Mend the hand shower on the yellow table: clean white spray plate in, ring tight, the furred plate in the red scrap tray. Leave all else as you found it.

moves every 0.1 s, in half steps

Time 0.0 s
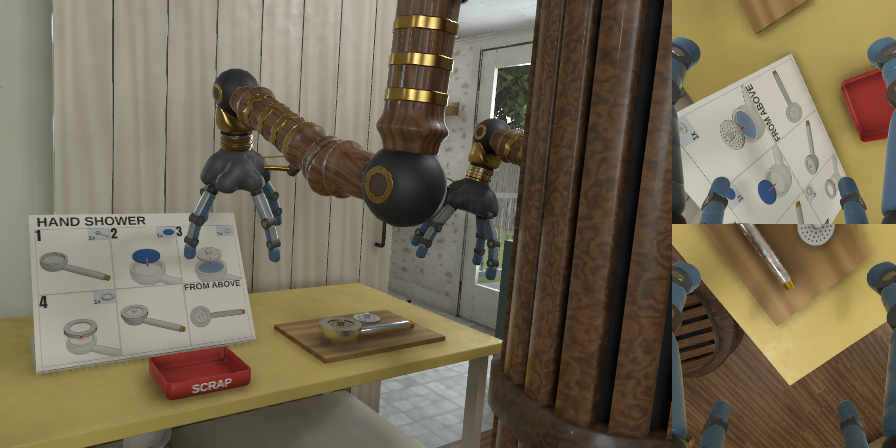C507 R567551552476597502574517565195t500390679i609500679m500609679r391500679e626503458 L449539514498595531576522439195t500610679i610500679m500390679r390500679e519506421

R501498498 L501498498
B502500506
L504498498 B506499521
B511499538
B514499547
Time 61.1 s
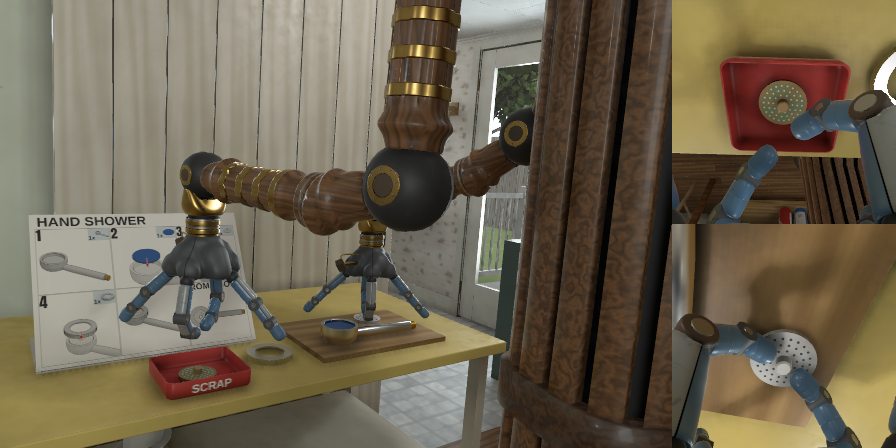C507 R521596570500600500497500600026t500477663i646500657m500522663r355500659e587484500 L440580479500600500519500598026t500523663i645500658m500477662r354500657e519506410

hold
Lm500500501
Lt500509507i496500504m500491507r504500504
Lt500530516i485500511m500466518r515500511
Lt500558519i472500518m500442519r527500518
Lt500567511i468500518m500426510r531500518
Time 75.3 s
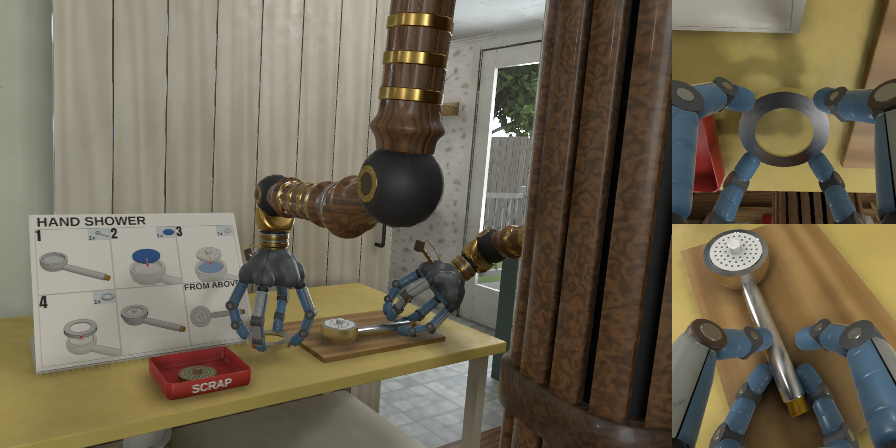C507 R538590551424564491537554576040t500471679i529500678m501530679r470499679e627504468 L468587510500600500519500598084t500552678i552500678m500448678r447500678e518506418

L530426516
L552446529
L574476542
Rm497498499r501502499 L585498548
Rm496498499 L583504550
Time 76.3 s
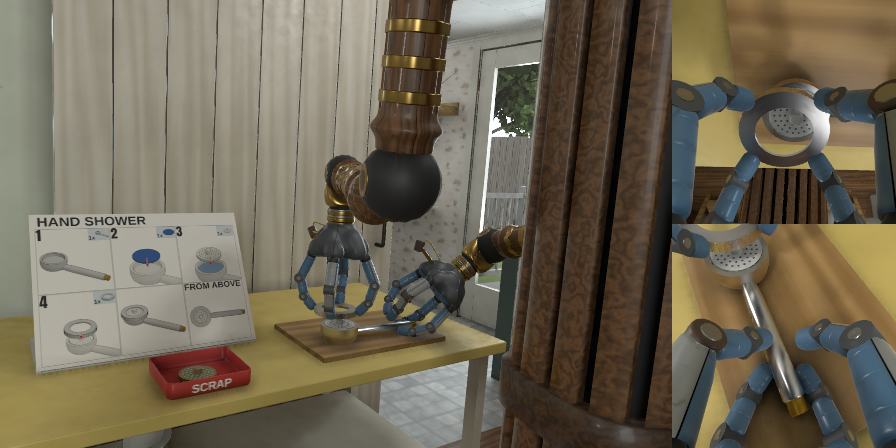C507 R538590551424564491537554576039t500471679i529500678m501530679r470499679e627504467 L502578530500600499519501598084t500552678i552500678m500448678r447500678e518505427

L512500505
hold
hold
Rr502504499
L500500500
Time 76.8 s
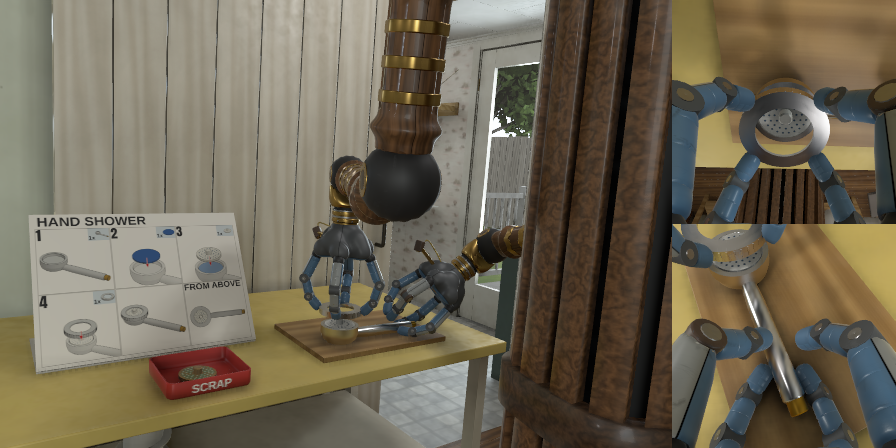C507 R538590551424564491537554576039t500471679i529500678m500530679r470500679e627504467 L504578531500600500519500598084t500552678i552500678m500448678r447500678e518505428

L500512500
L501522502
Rm495497499 L501524502
L500518500
Rr503504499 L500512497
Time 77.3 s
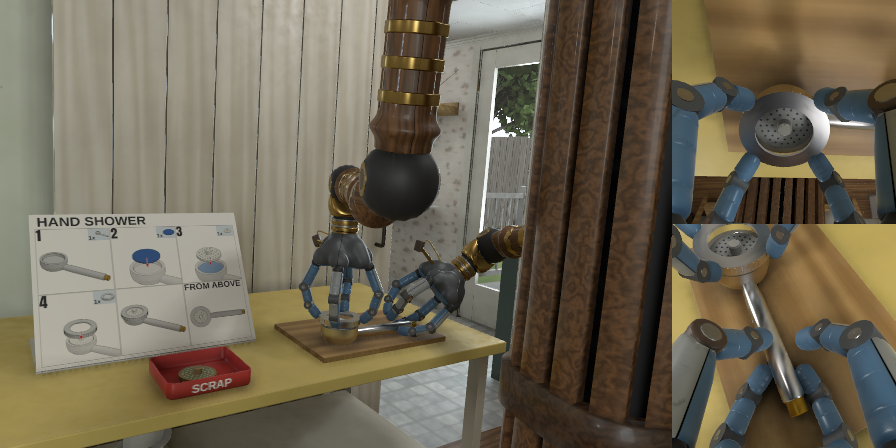C507 R538590551424564491537554576039t500471679i529500678m500530679r470500679e627504467 L504583532500600499519501598084t500552678i552500678m500448678r447500678e518505429

L500510497503498500500
L500508497
L502506499
hold
hold
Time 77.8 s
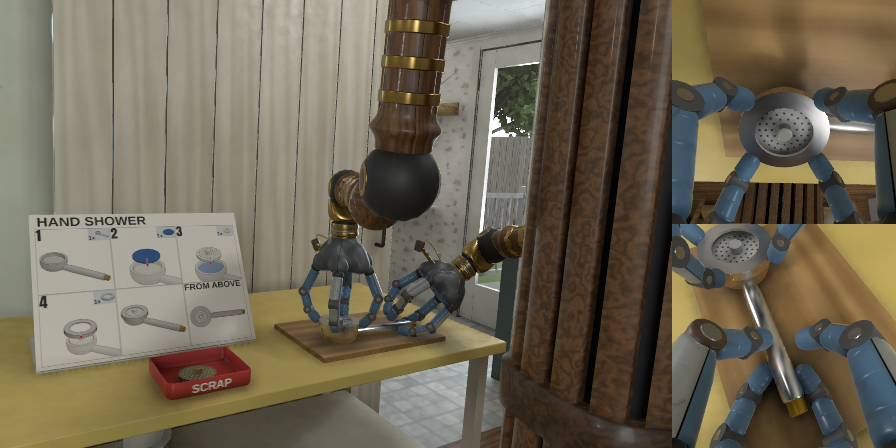C507 R538590551424564491537554576039t500471679i529500678m500530679r470500679e627504467 L504585532500600500519500598085t500552678i552500678m500448678r447500678e518505429

Rm496497498 L500500500500514500500
L502500499500530500500
Rr504504499 L502502499500550500500
L500502497501566502500
L500500497501580502500
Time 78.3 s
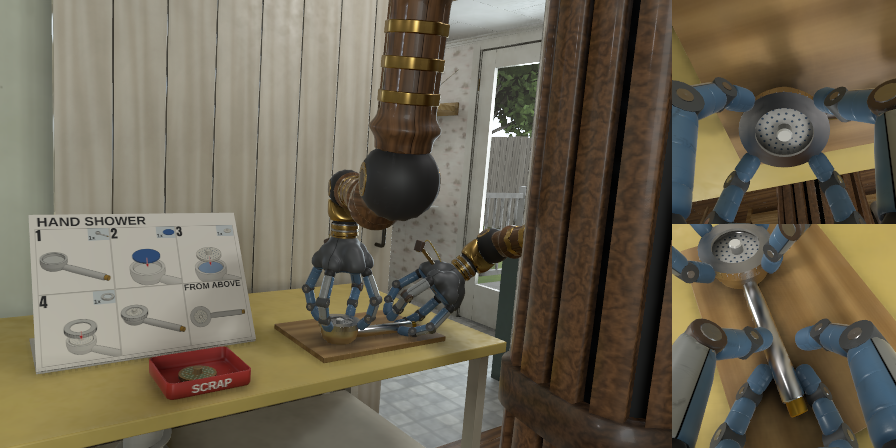C507 R538590551424564491537554576039t500471679i529500678m500530679r470500679e627504467 L504585532500600500552500585085t500552678i552500678m499448678r447500678e518505429

L500500497500590500500
L500502497500594500500
L500502497500594500500
Rr504505499 L500500497501594502500
Rm495496499 L500500497501594502500
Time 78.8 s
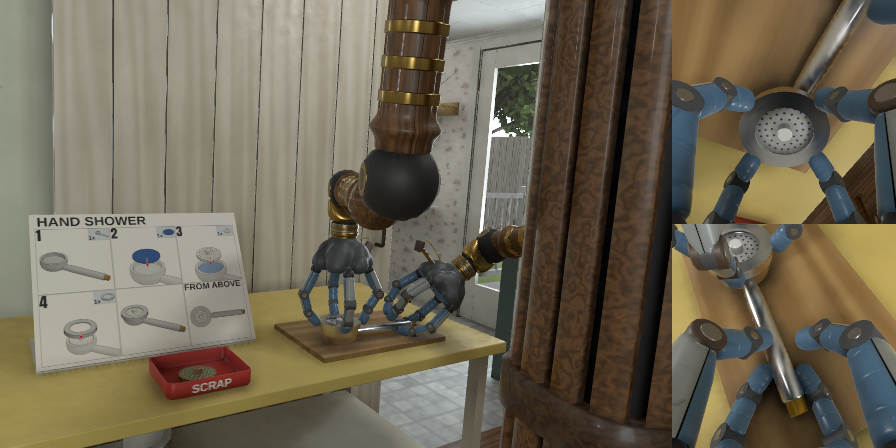C507 R538590551424564491537554576039t500471679i529500678m500530679r470500679e627504468 L504585532500600500599500512085t500552678i552500678m499448678r447500678e518505429

L500502497500592500500
L500502497500592500500i487501497r516499496
Rr504505498 L500500497500594500500
L500500497500594500500
L499502498501592502500
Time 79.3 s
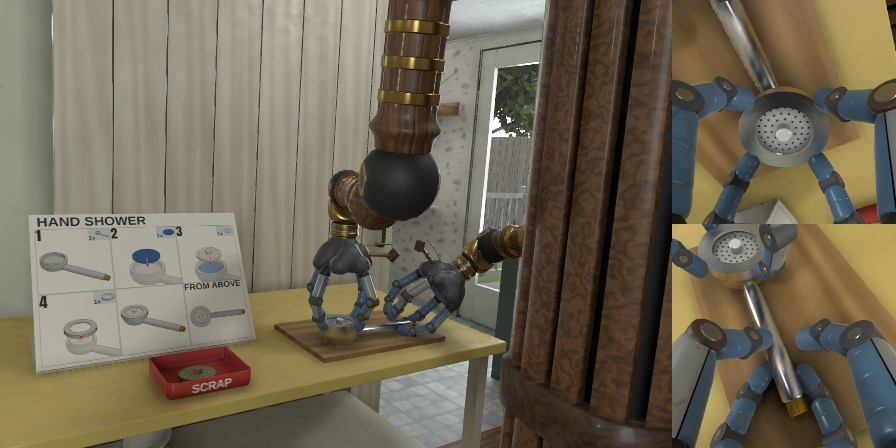C507 R538590551424564491537554576039t500471679i529500678m500530679r470500679e627504468 L504585532500600500570500429085t500552678i552500678m500448678r448500678e518505429

L499502498501592502500
L500500497500594500500
Rr504505498 L500500497500594500500
L500502500500592500500
L500500500500592500500
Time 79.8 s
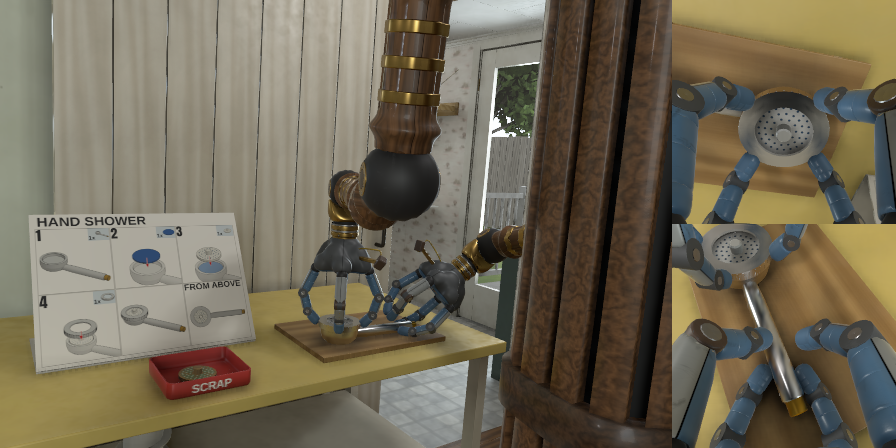C507 R538590551424564491537554576039t500471679i529500678m500530679r470500679e627504467 L504586532500600500487500401085t500552678i552501678m500448678r448500678e518505429

L500500497501594502500
L500502497501594502500
L500500497500592500500
Rm496497498 L499500498500592500500
Rr505505498 L500502500500594500500
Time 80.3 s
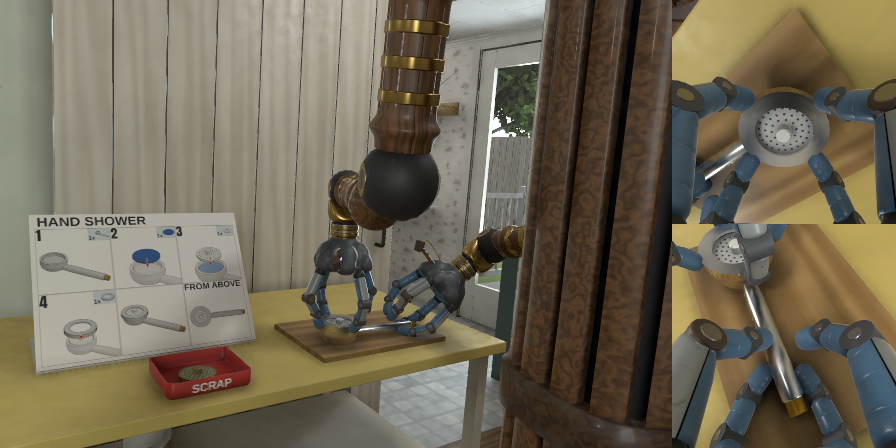C507 R538590551424564491537554576039t500471679i529500678m500529679r470500679e627504467 L504586532500600500413500450084t500552678i552500678m500448678r448500678e518505429

L502500499500594500500
L500500497501592502500
L500502497501592502500
Rr505506498 L502500499500594500500i486501496r516501495
L502500499500594500500
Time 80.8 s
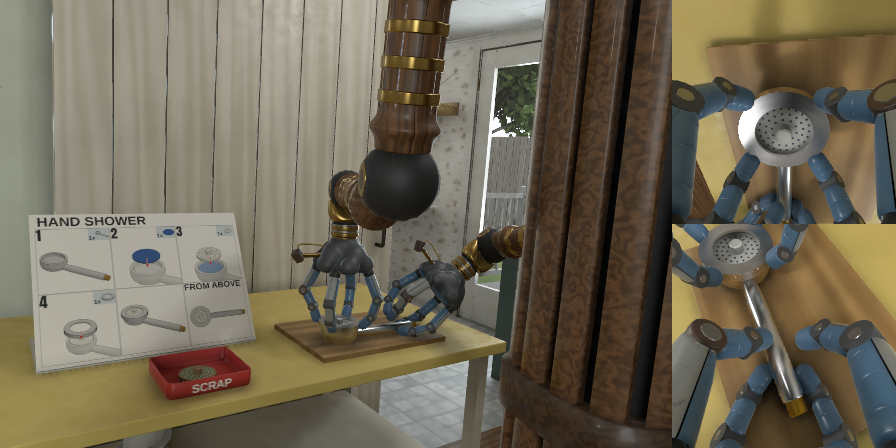C507 R538590551424564491537554576039t500471679i529500678m500530679r470500679e627504468 L504586532500600500408500538084t500552678i552500678m500448678r448500678e518505429

L500502497500592500500
L500500497500592500500
L500500497500574500500
Rm496496499 L502500499500536500500
L502500499500510500500
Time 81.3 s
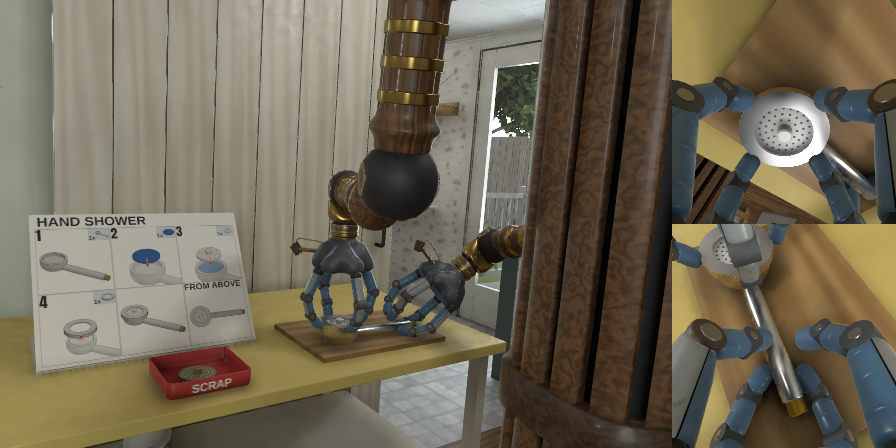C507 R538590551424564491537554576039t500471679i529500678m500530679r470500679e627504467 L504586532500600500454500589084t500552678i552500678m500448678r448500678e518505429

hold
hold
L500500497500498500500t500494498i492500498m500508498r509500497
Rm496496498 Lt500499500i499500500m500501500r501500500
L502500499500498500500t500501500i501500500m500499500r499500500
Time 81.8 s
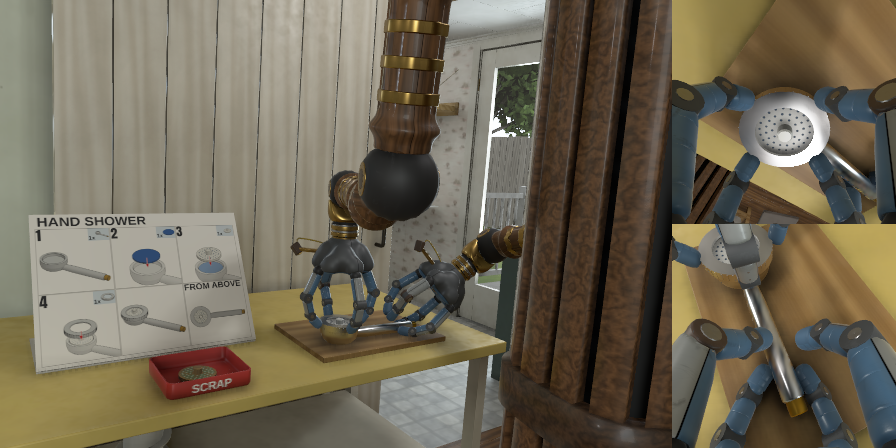C507 R538590551424564491537554576039t500471679i529500678m500530679r470500679e627504467 L504586532500600500454500589086t500553678i553501678m500447678r447500678e518505429

Rr506506498 L502500499500494500500t500501500i502500500m500498500r499500500
L500500497500484500500t500502500i502500500m500498500r498500500
L499500498500470500500t500502500i502500500m499498500r498500500
L500500500500444500500t500506500i505499500m500495500r494500500
L502500499500420500500t500506500i505499500m500495500r493500500
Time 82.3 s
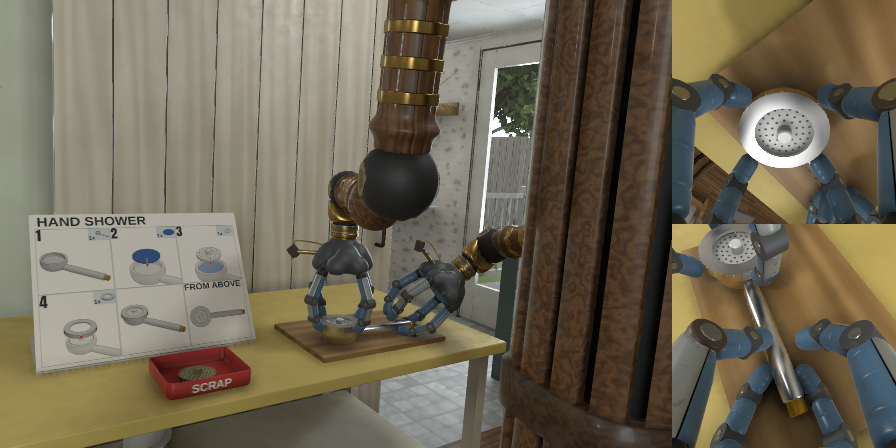C507 R538590551424564491537554576039t500471679i529500678m500530679r470500679e627504467 L504586532500600500426500568095t500558679i557500678m500443678r442500678e518505429

L502498499500410500500t500504500m500495500r495500500
L500498497500408500500i503500500
L500498500500410500500i502500501r500500501
L502500499500410500500
L502500499500410500500
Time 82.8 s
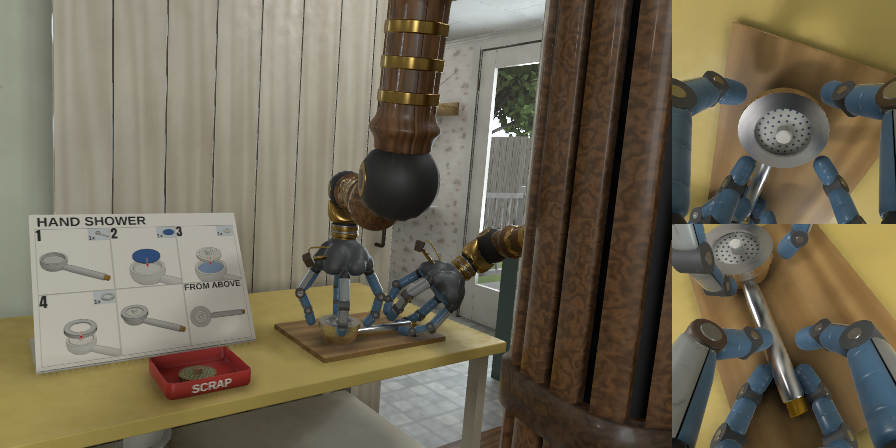C507 R538590551424564491537554576039t500471679i529500678m500530679r470500679e627504468 L504586532500600500401500485102t500561678i561500679m500439678r439500679e518505429

Rr506505498 L502500499500410500500
L502498499500410500500
L500498497500410500500
L499498498500410500500
L500500500500410500500
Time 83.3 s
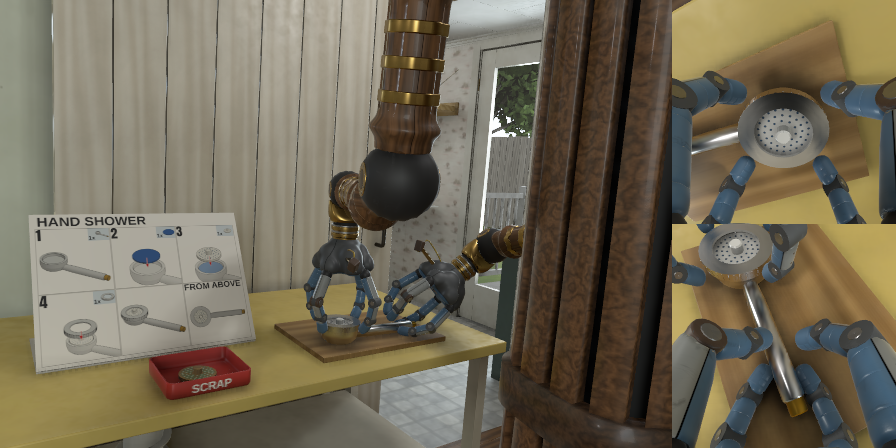C507 R538590551424564491537554576039t500471679i529500678m500530679r470500679e627504468 L504586532500600500449500414102t500561678i561500679m500439678r439500679e518505429

L502500499502410499500
L500498497502410499500
Rr506505497 L500498497499410498500
L502498499499410498500
L502500499500410500500
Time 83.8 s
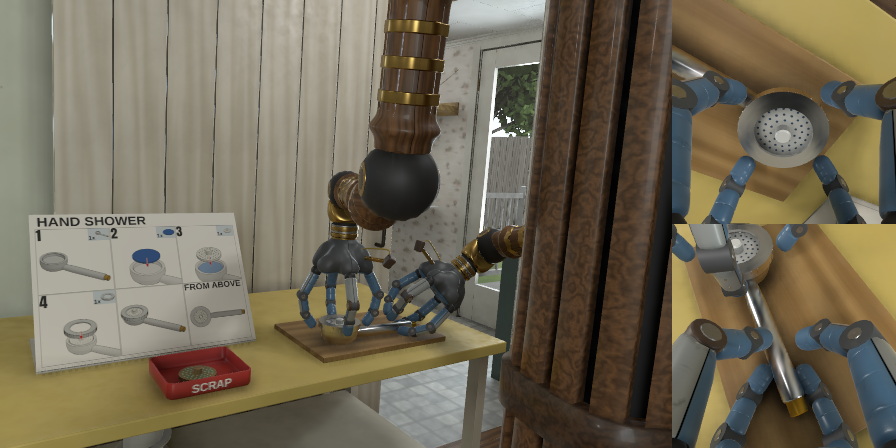C507 R538590551424564491537554576039t500471679i529500678m500530679r471500679e627504468 L504586532500600500535500406102t500561678i561500679m500439678r439500679e518505429

L502500499500410500500
L500498497500410500500
Rm495495498 L499498498500410500500
L499500498500410500500
Rr505505498 L502500499500410500500
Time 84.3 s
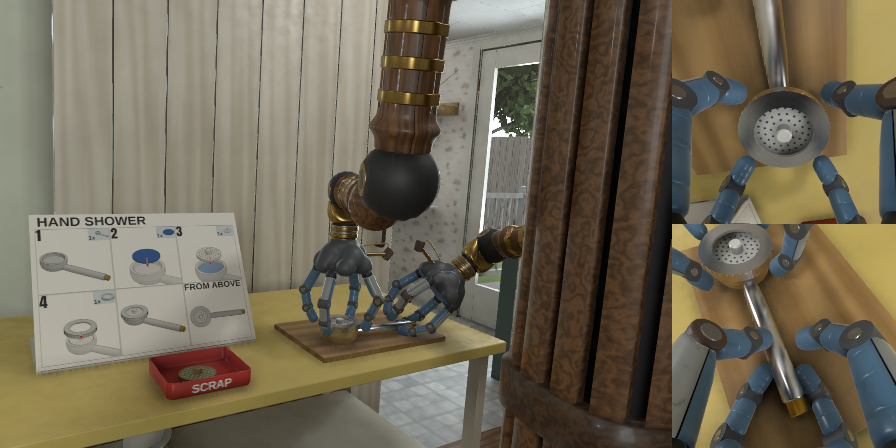C507 R538590551424564491537554576039t500471679i529500678m500530679r471500679e627504467 L504586532500600500595500468102t500561678i561500679m500439678r439500679e518505429

L502498499500410500500
L502498499500410500500
L502498499500410500500
L502500499500410500500
L500500497501410502500
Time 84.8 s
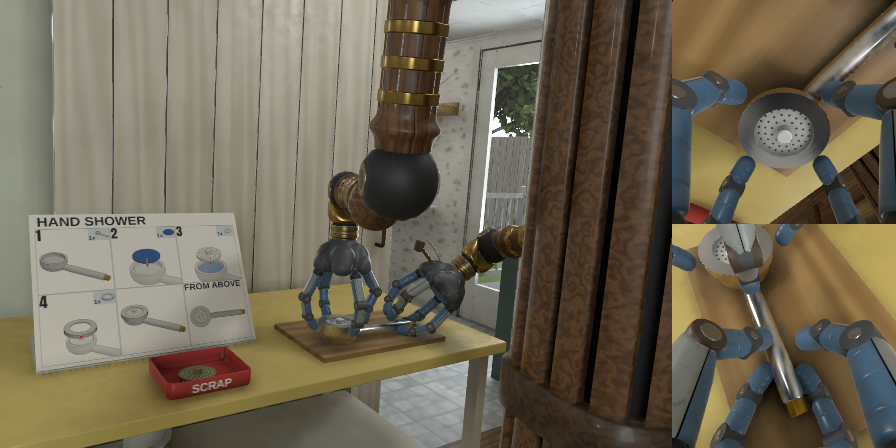C507 R538590551424564491537554576039t500471679i529500678m500530679r470500679e627504467 L504586532500600500585500553102t500561678i561500679m500439678r439500679e518505429

L500498497501410502500
L500498497500410500500
L500498497500410500500
L502500499500420500500
L502500499502456499500
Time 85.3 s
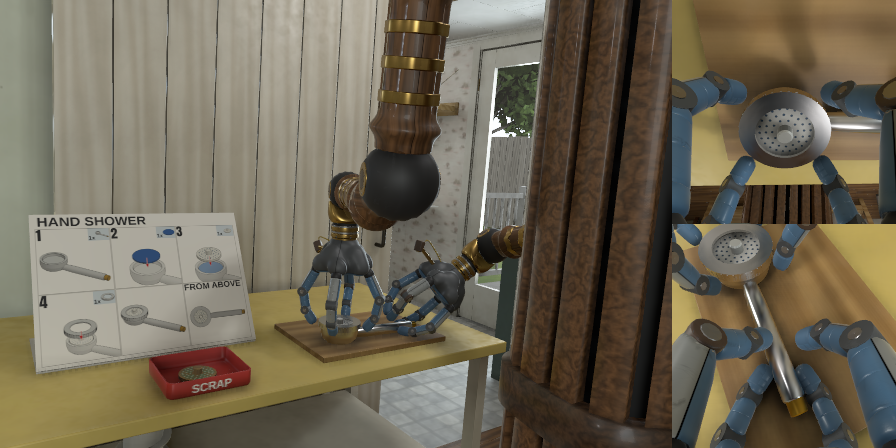C507 R538590551424564491537554576039t500471679i529500678m500530679r470500679e627504467 L504586532500600500520500598102t500561678i561500679m500439678r439500679e518505429

hold
hold
Li499500500r502500500
Lt500494501i493500500m500506501r507500500
L502498499500502500500t500489501i488500500m500511501r512500500
L500498500500506500500t500488500i488500500m500511500r511500500
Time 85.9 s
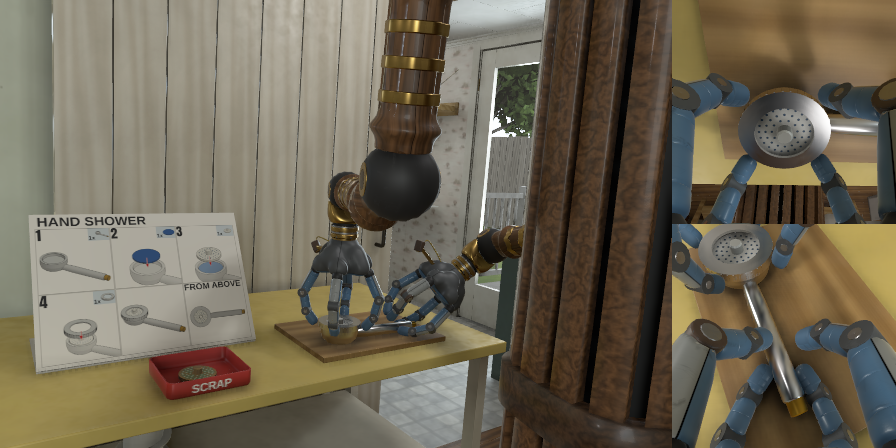C507 R538590551424564491537554576039t500471679i529500678m500530679r470500679e627504467 L504586532501600500519499598092t500556679i556500679m500444679r445500679e518505429

L500498500500516500500t500498499i496500499m500503499r504500499
L500498497500530500500t500495497i491501497m501508497r510500497
L500498497500556500500t500490496i484501495m501515495r518500494
L500498497501580502500t500487496i482501494m501517495r519500494
L500498497501590502500
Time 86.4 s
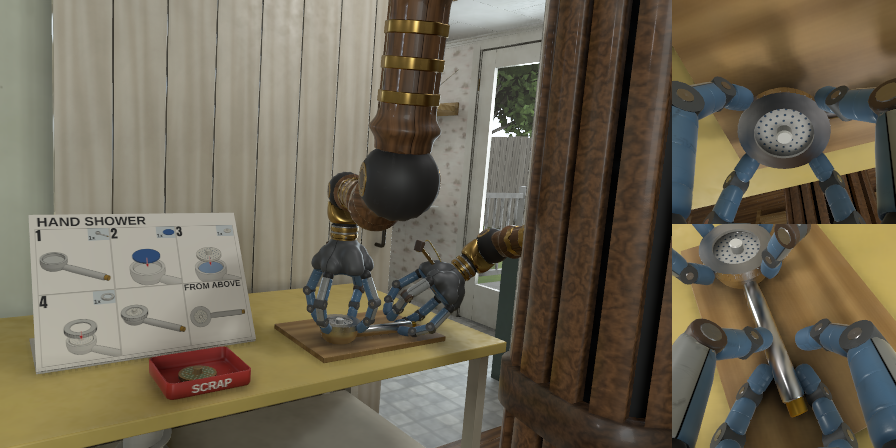C507 R538590551424564491537554576039t500471679i529500678m500530679r470500679e627504467 L504587532500600500559499581086t500553678i553500679m500447678r447500679e518505429

L500498497500592500500
L500496500500592500500i483501495m500515496
L502496499500590500500
L500496497500590500500
L500498497501592502500
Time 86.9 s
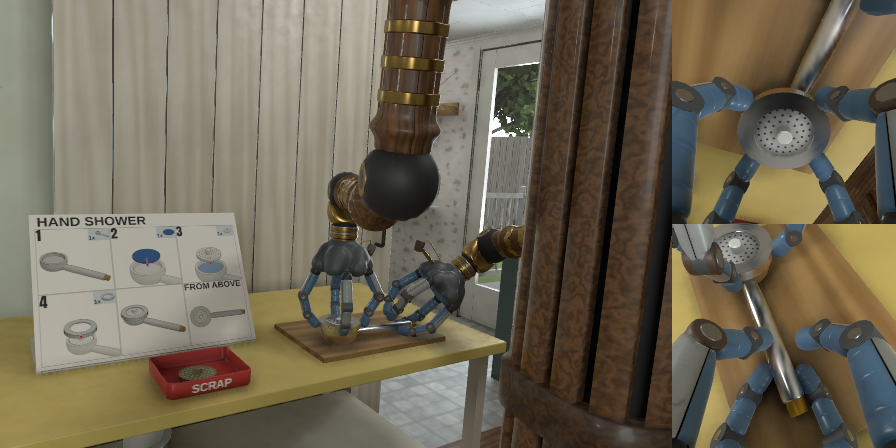C507 R538590551424564491537554576039t500471679i529500678m500530679r470500679e627504467 L504587532501600500600499505086t500553678i553500678m499448678r447501678e518505429

L502498499501592502500
L502496499500590500500
L500496497500590500500
L500496497500590500500i483503495m501515496r517499495
Rm494495498 L500498497500590500500
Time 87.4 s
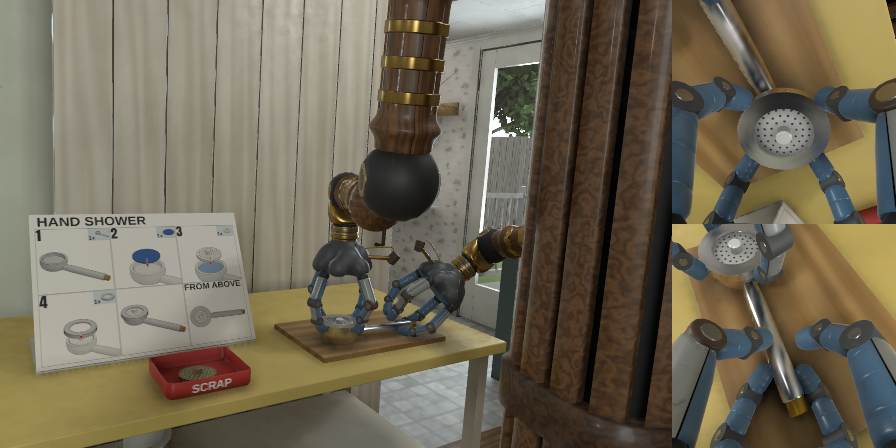C507 R538590551424564491537554576039t500471679i529500678m500529679r470500679e627504467 L504587532500600500567500425086t500553678i553500678m499448678r448500678e518505429

L500496500500590500500
L502496499500592500500
L500496497500592500500
L500496497500590500500
L502496499500590500500
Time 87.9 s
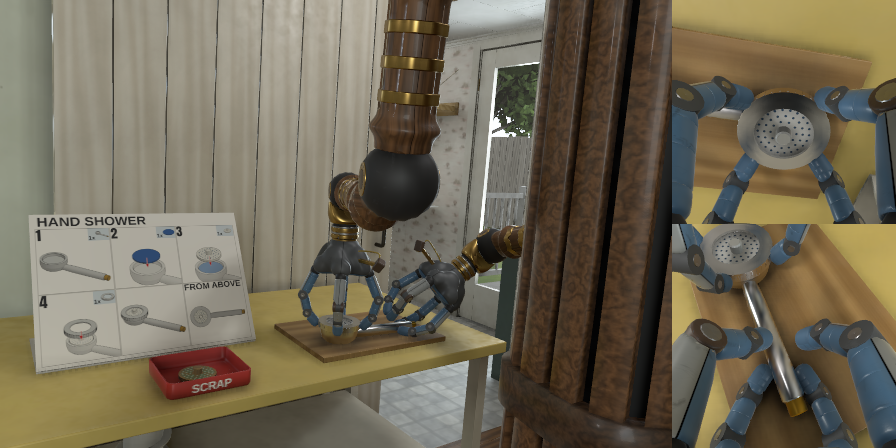C507 R538590551424564491537554576039t500471679i529500678m500529679r470500679e627504467 L504587532500600500484500401086t500553678i553500678m500447678r448500678e518505429

L502498499500590500500
L500496497502590499500
L500496497502592499500
L500496497500592500500
L500496497500590500500
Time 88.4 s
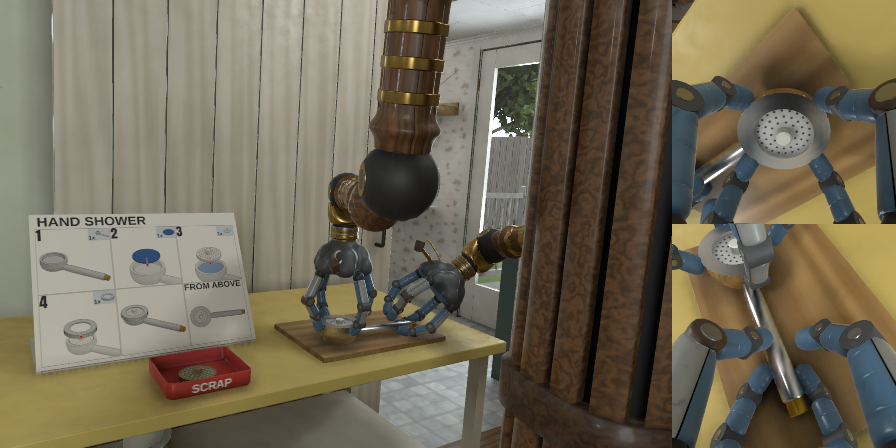C507 R538590551424564491537554576039t500471679i529500678m500529679r470500679e627504467 L504587532500600500413500451086t500553678i553500678m500447678r448500678e518505429

Rm495496498 L500496497500590500500
L500498497500590500500
L500496497500590500500
L500496497500592500500
L500496497500592500500
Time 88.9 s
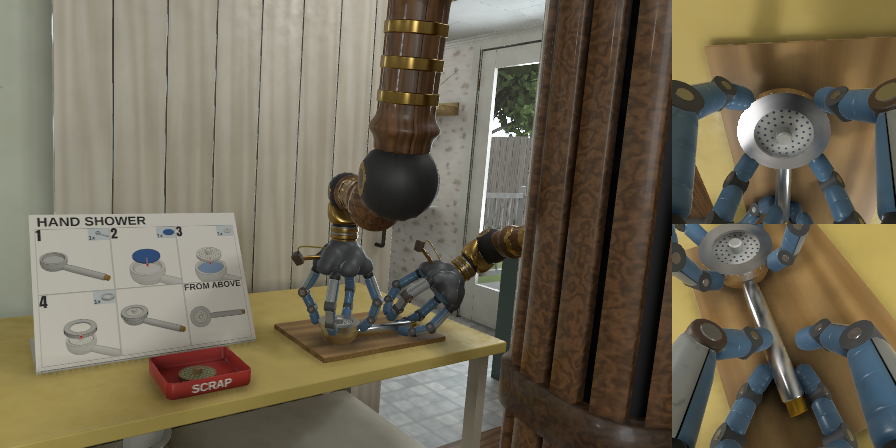C507 R538590551424564491537554576039t500471679i529500678m500529679r470500679e627504467 L504587532500600500407500536086t500553678i553500678m500447678r447500678e518505429

L502496499501590502500
L502496499503590500500
L500498497500580500500
L500498497500544500500
hold
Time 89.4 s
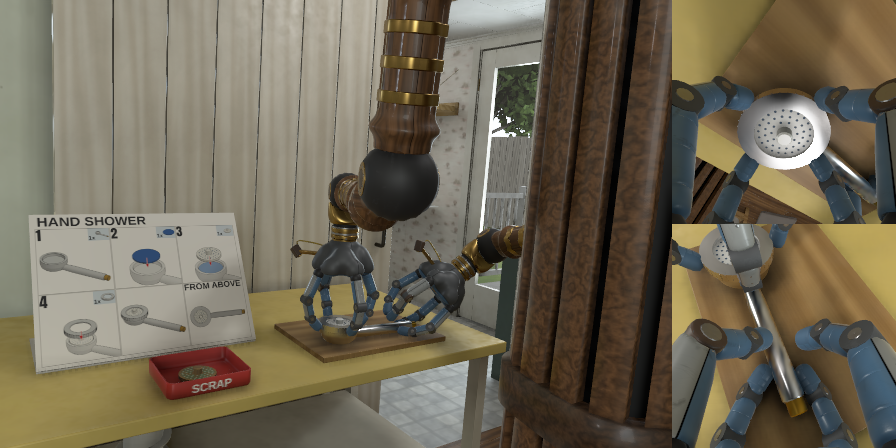C507 R538590551424564491537554576039t500471679i529500678m500529679r470500679e627504467 L504587532500600500454500589086t500553678i553500678m500447678r448500678e518505429

L500496497500500500500
Lt500489497m499515496r518501495
Lt500493498i488501497m499510497r512501497
Lt500498500i497500500m500502500r503500500
L499496498500498500500t500501500i501500500m500499500r499500500
Rr506506498 Lt500501500i501500500m500498500r499500500
L502496499500494500500t500502500i502500500m500498500r499500500
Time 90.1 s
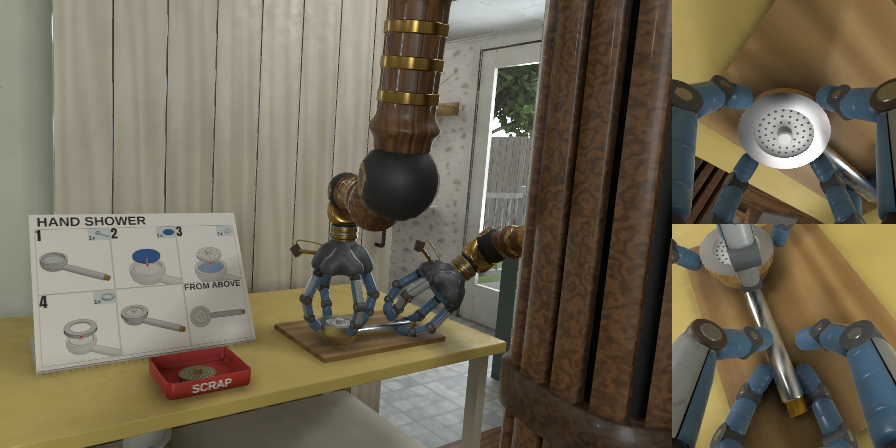C507 R538590551424564491537554576039t500471679i529500678m500530679r470500679e627504467 L504587532500600500453500588091t500555679i555500679m500445679r445500679e518505429

L502498499500482500500t500502500i502500500m500498500r498500500
L500498497500464500500t500505500i506500500m500495500r495500500
L500500497500438500500
L502500499500418500500m500496500r496500500
L502498499500410500500
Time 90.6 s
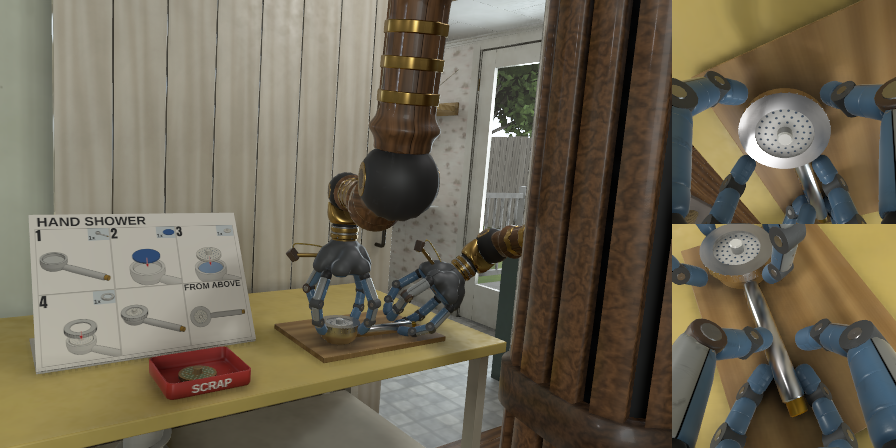C507 R538590551424564491537554576039t500471679i529500678m500530679r470500679e627504468 L504587532500600500414500551100t500560679i560500679m500440679r440500679e518505429

L502498499500410500500
L502500499500410500500
L502500499500410500500
L502498499500410500500
L502498499499410498500
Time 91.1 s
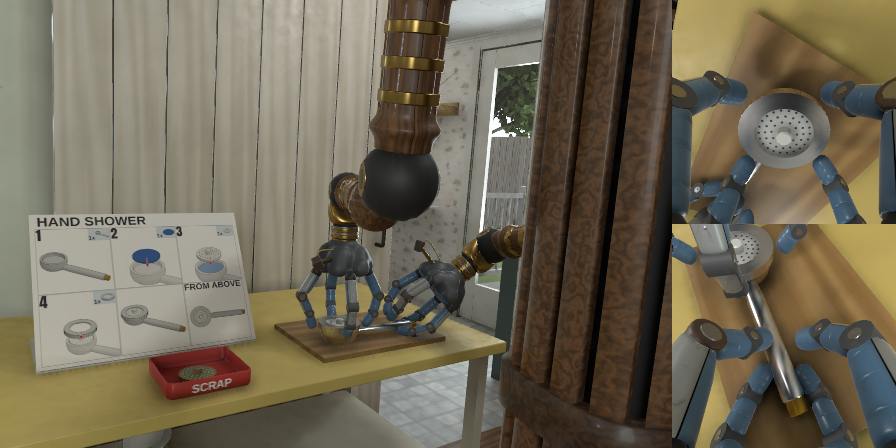C507 R538590551424564491537554576039t500471679i529500678m500530679r470500679e627504468 L504587532500600500406500465101t500560679i561500679m500440678r440500679e518505429

L500498497499410498500
L500498497500410500500
L502498499500410500500
L500498500500410500500
L500500500500410500500
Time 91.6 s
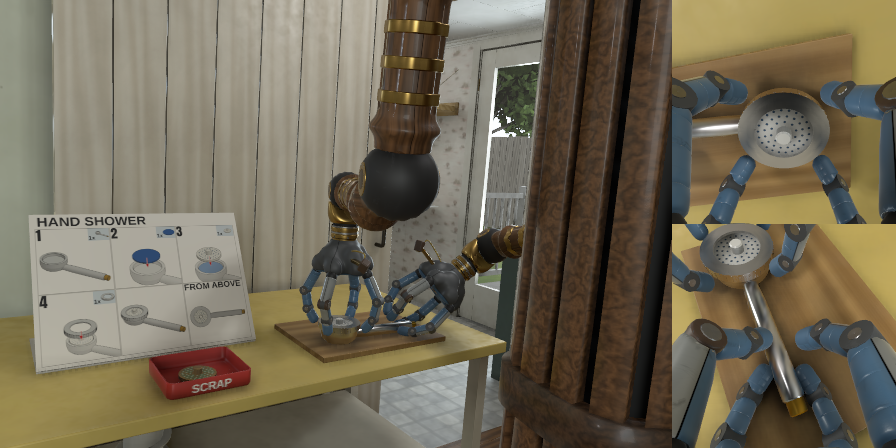C507 R538590551424564491537554576039t500471679i529500678m500530679r470500679e627504468 L504587532500600500468500405101t500560679i561500679m500440678r440500679e518505429

L502500499500410500500
L500498497500410500500
L500498497500410500500
L502498499502410499500
L502498499502410499500
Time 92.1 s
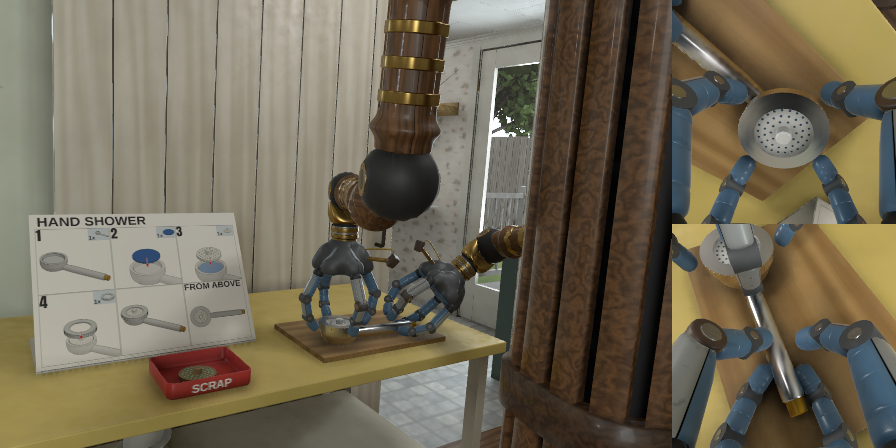C507 R538590551424564491537554576039t500471679i529500678m500530679r470500679e627504468 L504587532500600500554500416101t500560679i561500679m500440678r440500679e518505429

L500500497500410500500
L499500498500408500500
Rr505505497 L500498500500408500500
L502498499500410500500
L500498497500412500500
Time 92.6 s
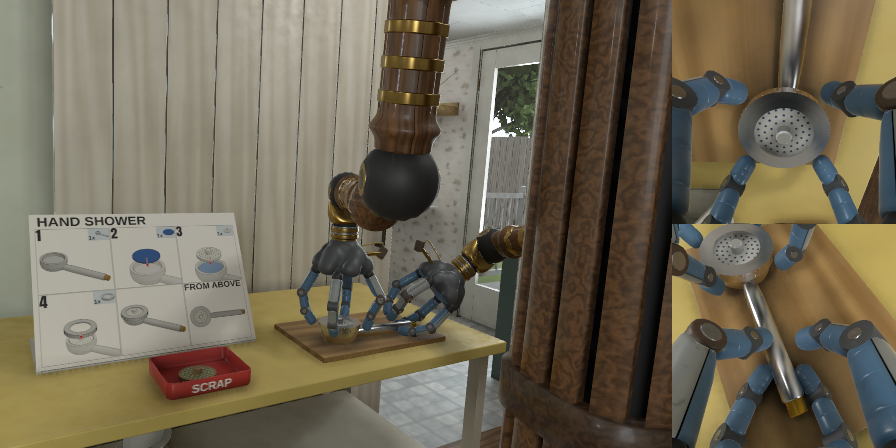C507 R538590551424564491537554576039t500471679i529500678m500530679r470500679e627504468 L504587532500600500599500489101t500560679i561500679m500440678r440500679e518505429

L500498497500410500500
L502498499500410500500
L502498499502410499500
L502498499502410499500
L500500497500410500500
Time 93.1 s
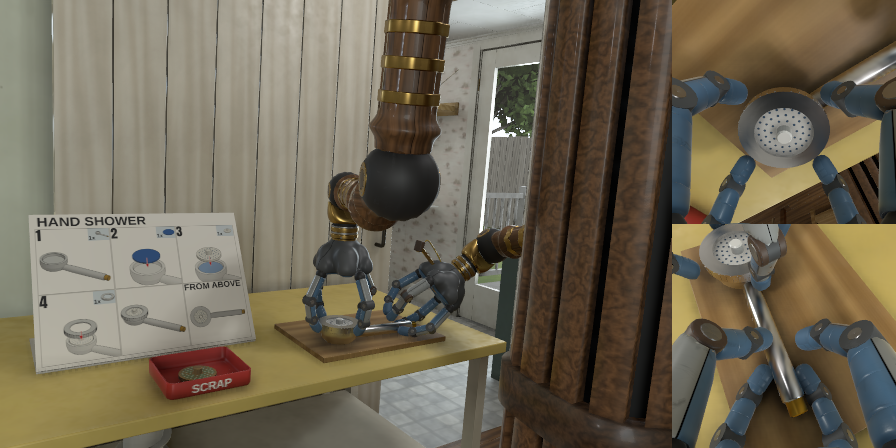C507 R538590551424564491537554576039t500471679i529500678m500530679r470500678e627504467 L504587532501600500571499570101t500560679i561500679m500440678r440500679e518505429

Rr506505498 L500500497500410500500
Rm495495499 L502498499500410500500
L502498499500428500500
L502498499500464500500
hold
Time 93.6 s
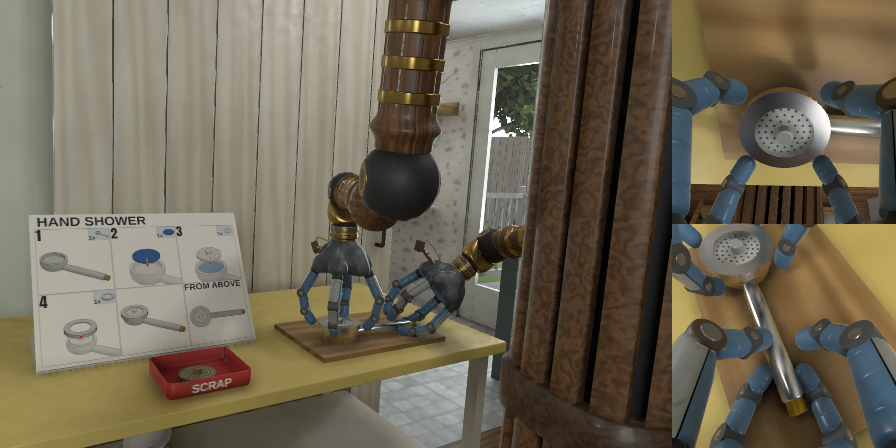C507 R538590551424564491537554576039t500471679i529500678m500529679r470500679e627504467 L504587532500600500518500598101t500560679i561500679m500440678r440500679e518505429

Rm495496498
hold
Lt500496500i495500500m500504500r505500500
Lt500490500i489500500m500510500r511500500
Rr506505498 L500500497500502500500t500489500i488500500m500511500r512500500
Rm495496498 L500500497500504500500t500498500i496500499m500504500r504500499
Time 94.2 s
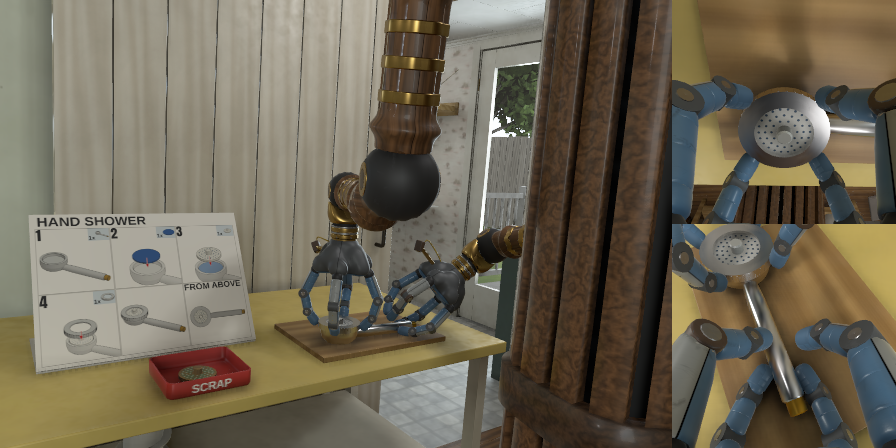C507 R538590551424564491537554576039t500471679i529500678m500529679r470500679e627504467 L504587532500600500520500598088t500554679i554500679m500446679r446500680e518505429

L500498497500510500500t500492497i488500496m500512497r513500496
L500500497500520500500t500484494i477500491m500523492r524500491
L502500499500540500500t500479493i471500490m500528490r529499489
L502498499500568500500
L500498497501586502500t500481494
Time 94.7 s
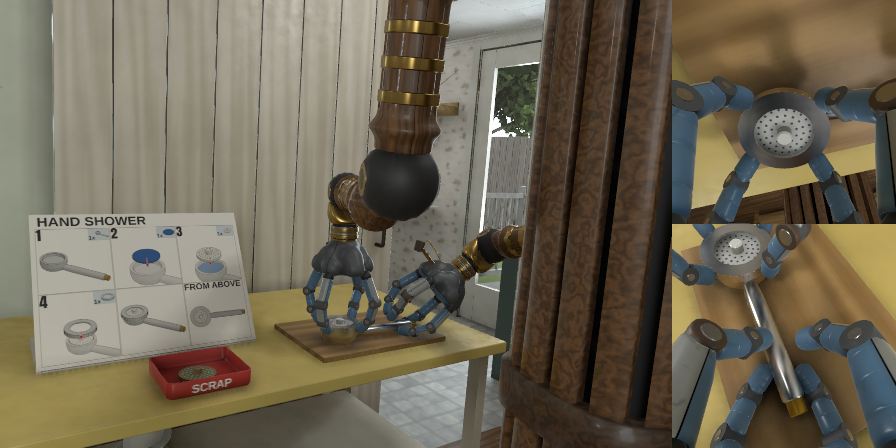C507 R538590551424564491537554576039t500471679i529500678m500529679r470500679e627504467 L504587532500600500558500582085t500553678i553500678m500448678r448500678e518505429

L500498497501590502500r528500491
Rm495496498 L500498497500590500500
L499498498500590500500
Rm495496497 L500498500500592500500
L502498499500592500500
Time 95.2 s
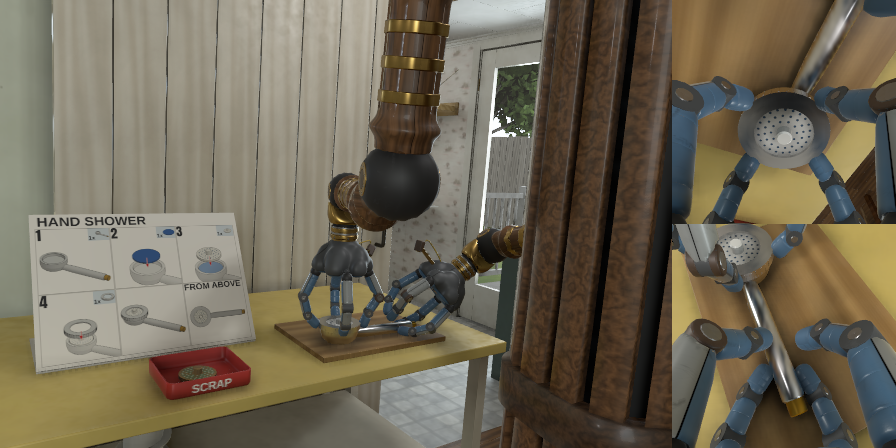C507 R538590551424564491537554576039t500471679i529500678m500530679r470500679e627504467 L504587532500600500600500506085t500553678i553500678m500448678r448500678e518505429

L500498497500590500500
L500498497500590500500
L500498497500592500500
L500498497500592500500
L500498497501590502500
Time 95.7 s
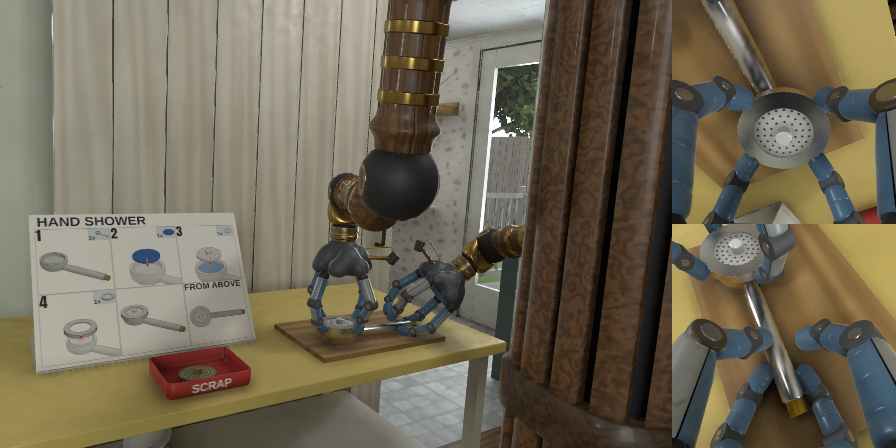C507 R538590551424564491537554576039t500471679i529500678m500530678r470500679e627504468 L504587532500600500568500426085t500553678i553500678m500448678r448500678e518505429

L500498497500590500500
Rm495495499 L500498497500590500500i472501491
L502498499500590500500
L500496497500592500500
L500498497500592500500
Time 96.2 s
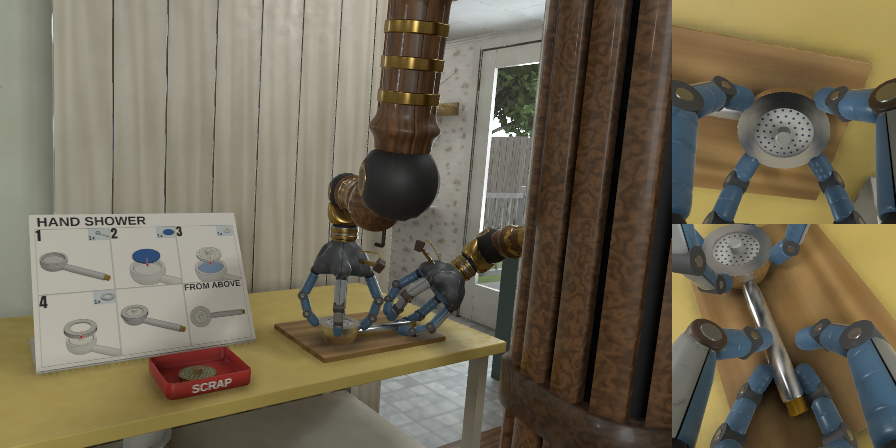C507 R538590551424564491537554576039t500471679i529500678m500529679r470500679e627504468 L504587532500600500485500401085t500553678i553500678m500448678r448500678e518505429

L502498499500590500500
Rm495496498 L502498499500578500500
L500498497502554499500
L500498497502540499500
L500498497500536500500
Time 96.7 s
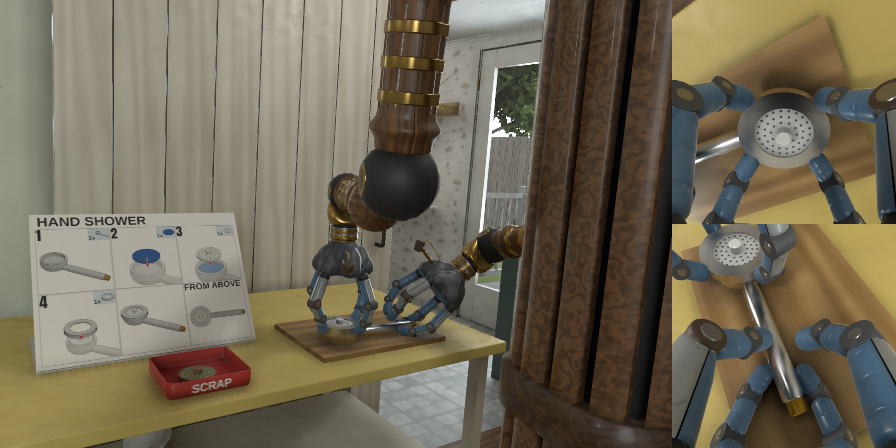C507 R538590551424564491537554576039t500471679i529500678m500529679r470500679e627504467 L504587532500600500432500427085t500553678i553500678m500448678r448500678e518505429

L502498499500534500500
L500500500500534500500
L499500498500536500500
Rm495496498 L500498497500536500500
Rm495496497 L500500497500534500500i472502491r527501491
